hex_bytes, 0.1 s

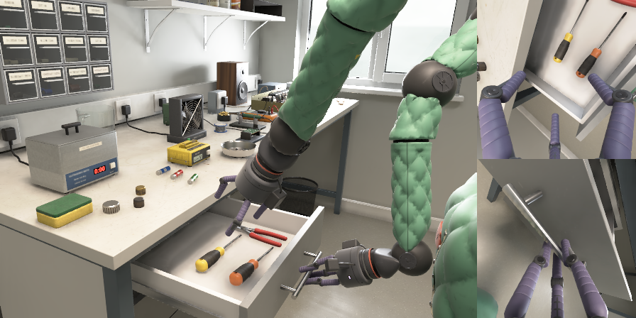R 177 536 759, -76 50 42, -44 -87 24, 19. L -2 373 741, -42 85 32, 87 26 42, 102. Camera 559, 1 31 95, 100 -2 0

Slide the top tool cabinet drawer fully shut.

800800800800800800FFF776736789800800800000
